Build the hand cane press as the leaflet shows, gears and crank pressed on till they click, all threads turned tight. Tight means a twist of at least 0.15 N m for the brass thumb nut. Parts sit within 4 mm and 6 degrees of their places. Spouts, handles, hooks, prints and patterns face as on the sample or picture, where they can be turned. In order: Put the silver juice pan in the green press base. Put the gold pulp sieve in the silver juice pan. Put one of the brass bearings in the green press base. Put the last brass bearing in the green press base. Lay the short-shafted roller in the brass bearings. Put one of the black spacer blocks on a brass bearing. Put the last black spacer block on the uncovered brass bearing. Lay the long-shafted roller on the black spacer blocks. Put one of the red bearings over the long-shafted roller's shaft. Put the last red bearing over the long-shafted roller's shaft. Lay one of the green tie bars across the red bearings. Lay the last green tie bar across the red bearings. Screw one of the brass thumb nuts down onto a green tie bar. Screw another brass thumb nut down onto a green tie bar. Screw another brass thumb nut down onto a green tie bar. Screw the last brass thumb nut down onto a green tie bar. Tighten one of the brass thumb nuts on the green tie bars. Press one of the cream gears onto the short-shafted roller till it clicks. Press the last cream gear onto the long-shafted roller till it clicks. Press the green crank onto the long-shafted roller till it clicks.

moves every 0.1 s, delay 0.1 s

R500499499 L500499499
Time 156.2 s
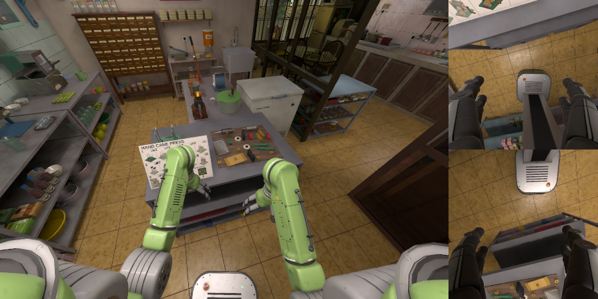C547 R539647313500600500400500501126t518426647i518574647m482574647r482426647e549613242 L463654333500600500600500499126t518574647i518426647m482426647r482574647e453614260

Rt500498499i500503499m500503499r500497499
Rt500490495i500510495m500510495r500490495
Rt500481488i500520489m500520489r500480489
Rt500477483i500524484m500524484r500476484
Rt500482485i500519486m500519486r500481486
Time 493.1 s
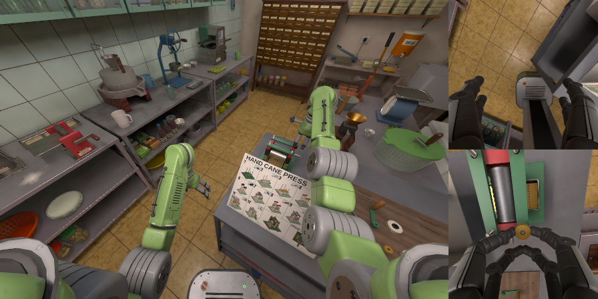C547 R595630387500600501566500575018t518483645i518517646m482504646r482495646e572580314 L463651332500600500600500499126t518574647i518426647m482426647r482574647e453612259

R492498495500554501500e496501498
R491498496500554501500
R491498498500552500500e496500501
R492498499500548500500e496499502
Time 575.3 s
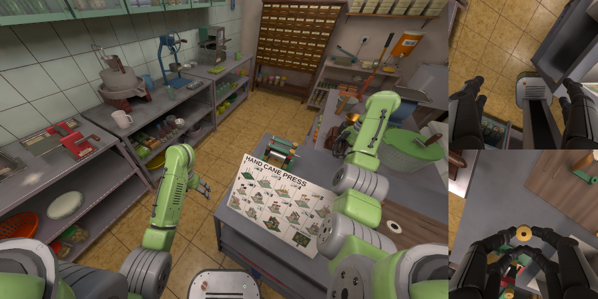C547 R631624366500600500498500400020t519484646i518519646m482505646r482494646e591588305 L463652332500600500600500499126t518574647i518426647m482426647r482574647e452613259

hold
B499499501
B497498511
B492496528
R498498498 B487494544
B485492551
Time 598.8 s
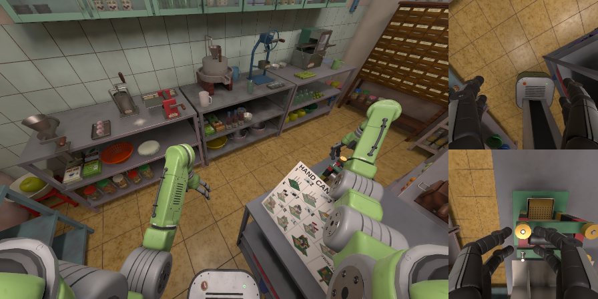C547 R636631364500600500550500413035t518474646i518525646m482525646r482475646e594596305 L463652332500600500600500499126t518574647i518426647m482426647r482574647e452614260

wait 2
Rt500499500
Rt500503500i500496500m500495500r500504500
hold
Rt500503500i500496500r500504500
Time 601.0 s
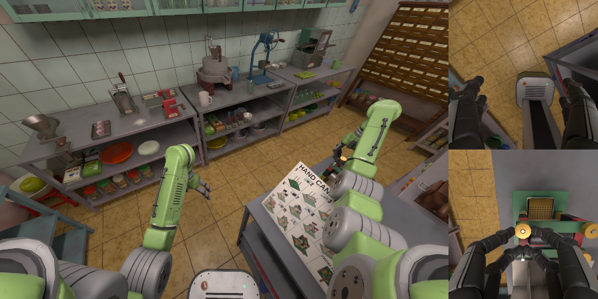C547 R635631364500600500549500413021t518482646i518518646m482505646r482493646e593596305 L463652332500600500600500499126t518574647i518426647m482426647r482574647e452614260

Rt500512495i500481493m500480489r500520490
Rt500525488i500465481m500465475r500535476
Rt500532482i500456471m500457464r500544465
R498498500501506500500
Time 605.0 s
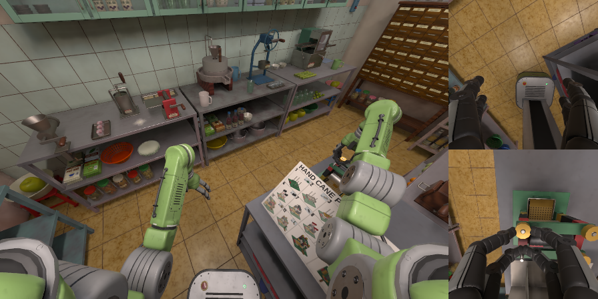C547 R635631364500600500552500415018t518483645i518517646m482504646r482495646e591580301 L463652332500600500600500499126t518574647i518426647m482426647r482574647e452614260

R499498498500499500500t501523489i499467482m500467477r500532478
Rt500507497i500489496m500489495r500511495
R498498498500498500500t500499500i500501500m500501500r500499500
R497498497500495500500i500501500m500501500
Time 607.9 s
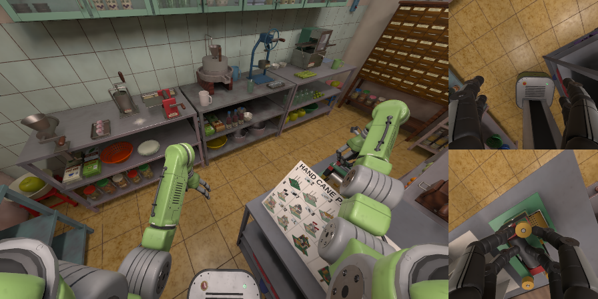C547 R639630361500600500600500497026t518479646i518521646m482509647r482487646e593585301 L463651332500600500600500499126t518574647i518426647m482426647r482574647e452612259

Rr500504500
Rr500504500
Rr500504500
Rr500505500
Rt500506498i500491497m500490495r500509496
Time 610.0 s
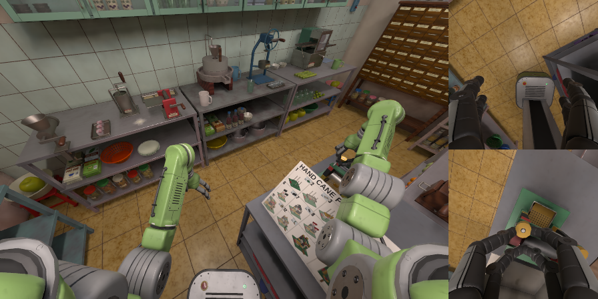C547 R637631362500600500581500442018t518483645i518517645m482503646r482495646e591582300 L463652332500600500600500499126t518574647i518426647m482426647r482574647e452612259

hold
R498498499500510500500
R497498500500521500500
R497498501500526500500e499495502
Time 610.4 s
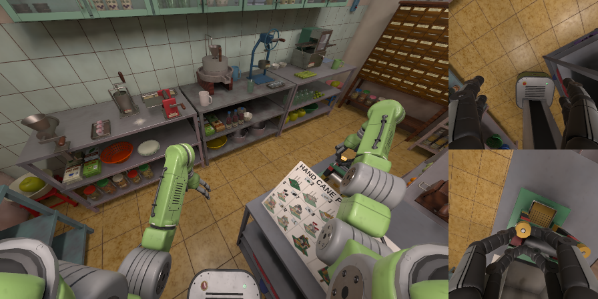C547 R636631362500600500575500434018t518483645i518517645m482503646r482495646e591581300 L463652332500600500600500499126t518574647i518426647m482426647r482574647e452612259

R497498501500524500500
R498498500500515500500
R499498498500506499500
hold
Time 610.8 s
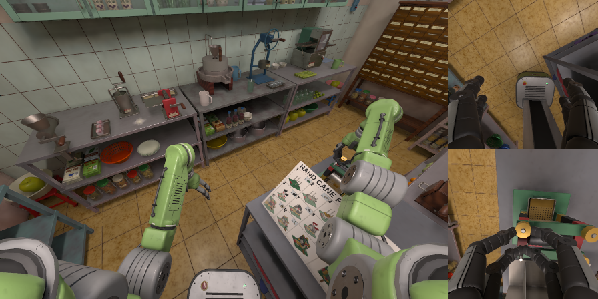C547 R635631363499600500554500416018t518483645i518517645m482503646r482495646e591579301 L463652332500600500600500499126t518574647i518426647m482426647r482574647e452612259

R500498497
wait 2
R500498497500500500500t500516493i500476489m500475485r500525486
R500498497500499500500t500501500i500499500m500499500r500501500
R500498497500498500500t500499500i500501500m500501500r500499500
R500498497500496500500t500499500i500502500r500499500
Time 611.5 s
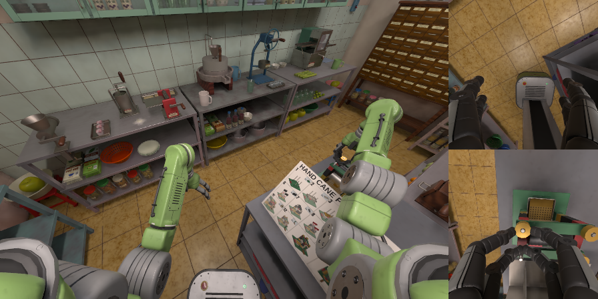C547 R635630363500600500554500416020t518482646i518517646m482505647r482494647e591579301 L463652332500600500600500499126t518574647i518426647m482426647r482574647e452612259

R501499497500488500500t500500499i500502500m500501499r500499499
R503499497500478500500t500499499i500503500m500502499r500498499
R505499499500465500500t500492500i500509501m500511500r500488500
R507499502501454500500t500490500i500507500m500517500r500484500
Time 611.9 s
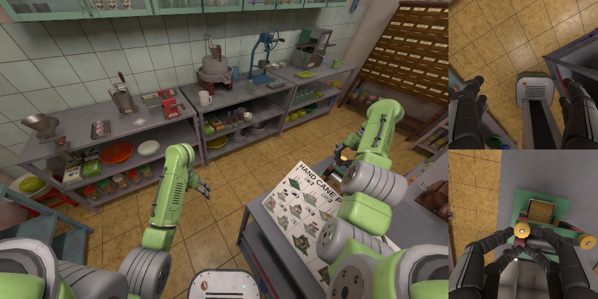C547 R636630363500600500569500427026t518478646i518520646m482507647r482491646e591580301 L463652332500600500600500499126t518574647i518426647m482426647r482574647e452612259

R506499506501448500500t500493501i500504500m500516500
R504498507500445499500t500499501i500499500r500492500
R501498505500443499500t500503501i500499501
R500499501500442500500t500504500
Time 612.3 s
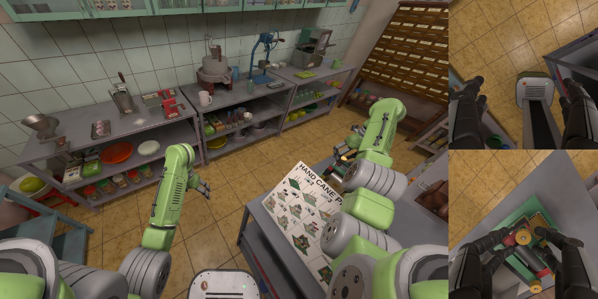C547 R639630365500600500600500493041t518470646i518526646m482524647r482476646e594581304 L463652332500600500600500499126t518574647i518426647m482426647r482574647e452612259

R502499497501442500500t500504500
R505499494501444500500
R507499495500446500500
R508498498500450499500
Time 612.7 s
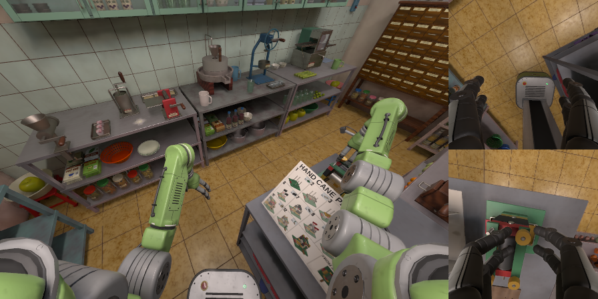C547 R641630365500600500571500571035t518474647i518525647m482525647r482475646e595584304 L463652332500600500600500499126t518574647i518426647m482426647r482574647e452612259

R506498501500460499500
R502499502500471500500
R500499501500485500500
R499498499500495500500
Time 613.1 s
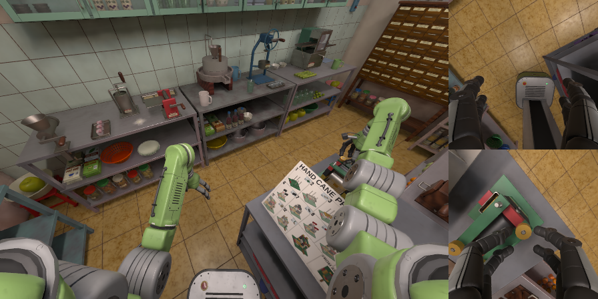C547 R644630365500600500518500598035t518475647i518525647m482525647r482475646e597583305 L463652332500600500600500499126t518574647i518426647m482426647r482574647e452612259

Re500507501
hold
hold
Rt500503500i500496500m500497500r500502500
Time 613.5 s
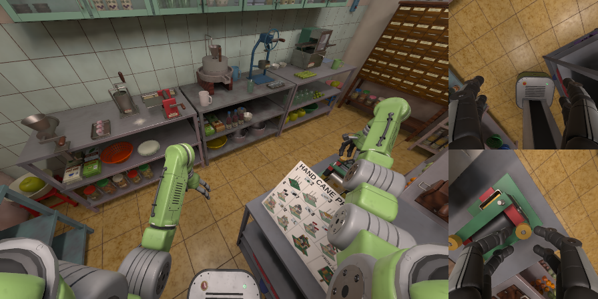C547 R644630365500600500513500599035t518475647i518525647m482525647r482475646e598584306 L463652332500600500600500499126t518574647i518426647m482426647r482574647e452612259

Rt500505500i500494500m500495500r500505500
Rt500505500i500494500m500495500
Rt500505500i500494500m500495500r500505500
Rt500505500i500497499m500495500r500505500
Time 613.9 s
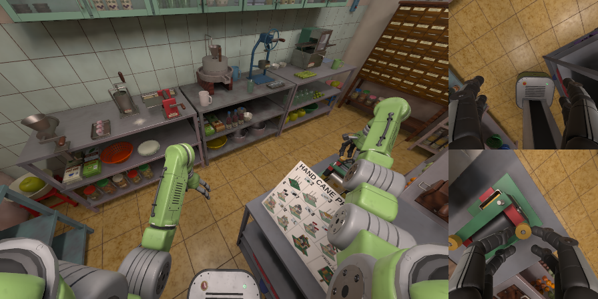C547 R644630365500600500513500599025t518480647i518520647m482521647r482479646e598584306 L463652332500600500600500499126t518574647i518426647m482426647r482574647e452612259

Rt500502500i500499499m500495500
Rt500500499m500495500r500505500
Rm500495500r500505500
Rm500495500r500505500
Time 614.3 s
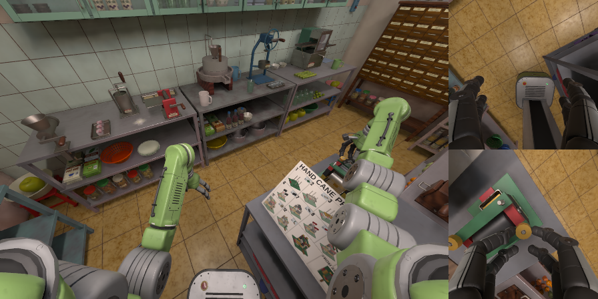C547 R644630365500600500513500599024t518481647i518521647m482515647r482484646e598584306 L463652332500600500600500499126t518574647i518426647m482426647r482574647e452612259

Ri500499500m500495500r500505500
Rt500499500m500495500r500505500
Rm500495500r500505500
Rm500495500r500505500
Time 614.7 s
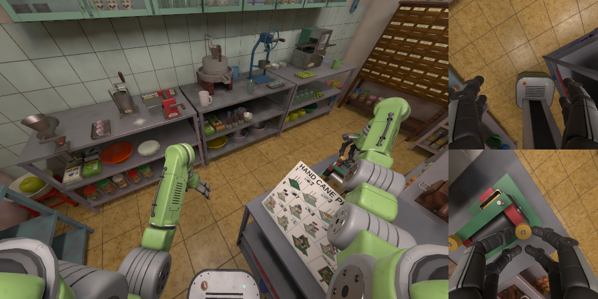C547 R644630365500600500513500599025t518480646i518521647m482509647r482490647e598584306 L463652332500600500600500499126t518574647i518426647m482426647r482574647e452612259

Rm500496500r500505500
Rt500512496i500481493m500483491r500516492
Rt500524489i500464481m500468477r500532478
Rt500532482i500454469m500458464r500541465
Ri500456470m500460466
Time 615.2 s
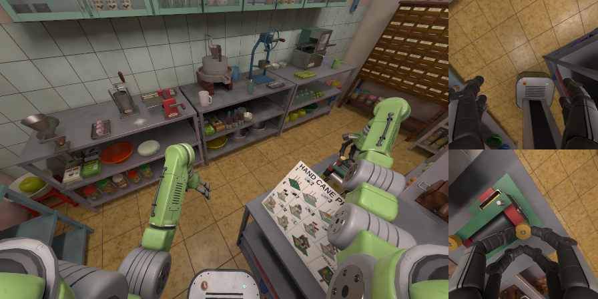C547 R644630365500600500513500599020t518483646i518518646m482505646r482495646e597584306 L463652332500600500600500499126t518574647i518426647m482426647r482574647e452612259

R498498498501502500500i500455471m500459467
R498498497501511500500
R498498495500520500500
R497498495500524500500
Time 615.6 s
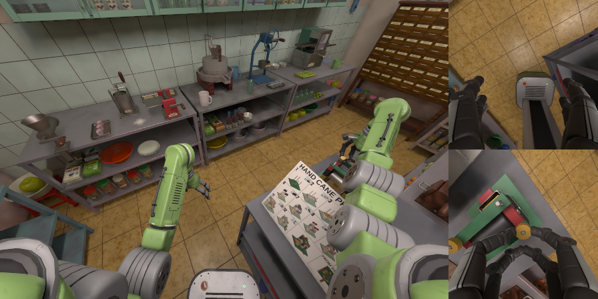C547 R644631365500600501520499598018t518483645i518517646m482504645r482495645e597585305 L463652332500600500600500499126t518574647i518426647m482426647r482574647e452612259

R497498495500524500500
R498498496500515500500
hold
R499498498500501500500
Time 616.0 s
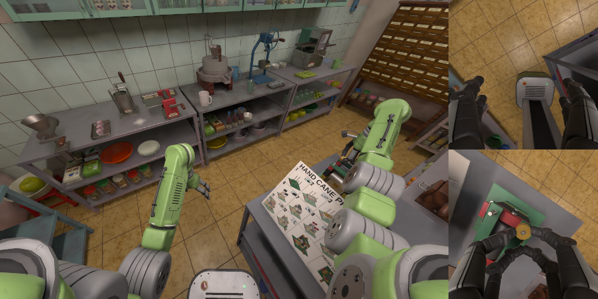C547 R643631364500600500549500587018t518483645i518517646m482504645r482495645e597585304 L463652332500600500600500499126t518574647i518426647m482426647r482574647e452612259

hold
hold
R498498497500511500500
R497498496500521500500
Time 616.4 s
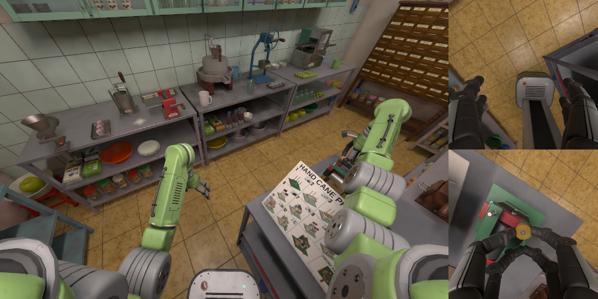C547 R643631364500600500551500586018t518483645i518517646m482504645r482495645e597585304 L463652332500600500600500499126t518574647i518426647m482426647r482574647e452612259

R496498495500525500500
R496498495500524500500
R497498496500516500500
hold
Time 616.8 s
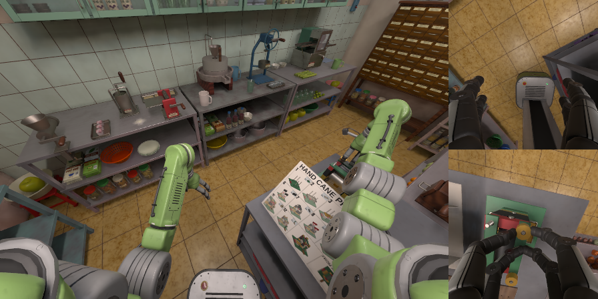C547 R642631362500600500577500564018t516484645i518517646m482504645r482495645e596584303 L463652332500600500600500499126t518574647i518426647m482426647r482574647e452612259

hold
R498498497500508500500
R497498496500515500500t504530483i499455470r500540467
R496498496500522500500i499455470
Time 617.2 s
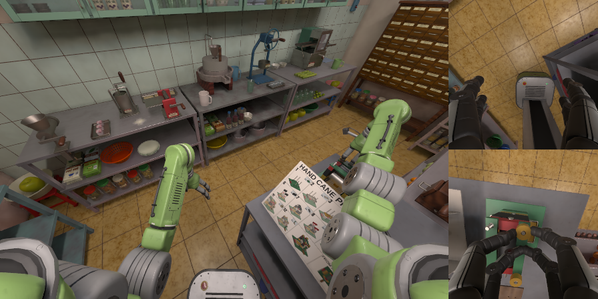C547 R642631362500600500582500558018t515484645i518518646m482504645r482495645e595584302 L463652332500600500600500499126t518574647i518426647m482426647r482574647e452612259

R496498496500527500500i498455470
R497498494500525500500i498455471
R498498492500519500500t500528484
R500498492499511500500
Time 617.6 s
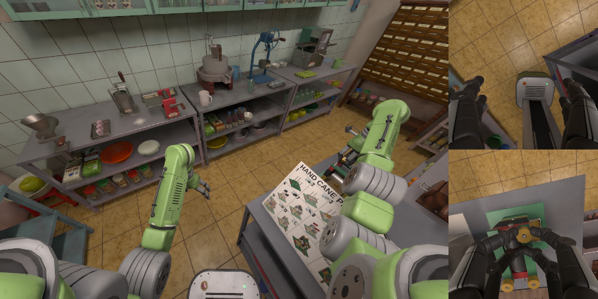C547 R640630362500600501596500529015t519486644i518517646m482504645r482495645e594583300 L463652332500600500600500499126t518574647i518426647m482426647r482574647e452612258

R501498492499505500500
hold
hold
R500498491499512500500
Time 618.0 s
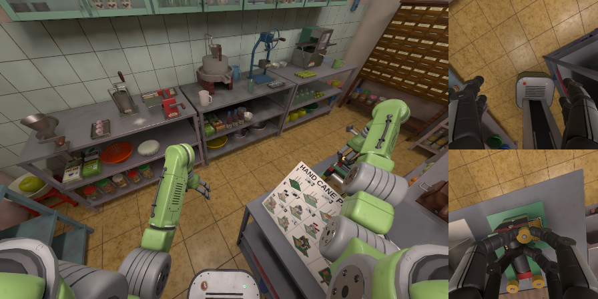C547 R640630362499600501597500524015t518486644i518517646m482504645r482495645e594582300 L463652331500600500600500499126t518574647i518426647m482426647r482574647e452612258

R498498491499523500500
R497498491499527499500
R497498489499525500500
R497498487499516500500
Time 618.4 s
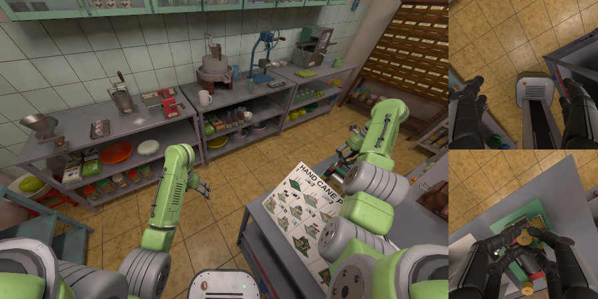C547 R638631362500600501600500494008t519490643i518514645m482504645r482495645e592580299 L463652331500600499600500499126t518574647i518426647m482426647r482574647e452611257

hold
Rt500524486i500459471m500458466r500541467
hold
hold
R497498486498510500500
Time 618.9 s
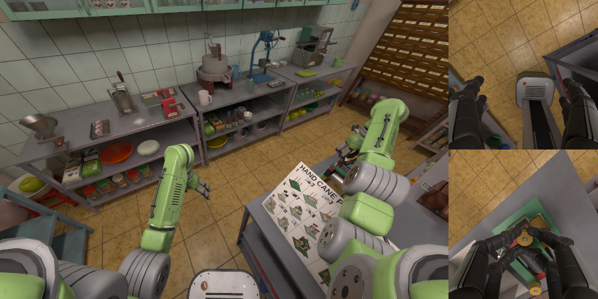C547 R638630362500600502599500485007t518490643i518513645m482504645r482495645e591580298 L463652331500600499600500499126t518574647i518426647m482426647r482574647e451611256

R496498487498519500500e500502501
R495498486499522500500e500506501
R494498486499521500500i500460471m500457465r500542466e499503500
R495496490500513500500i500466475e500499502
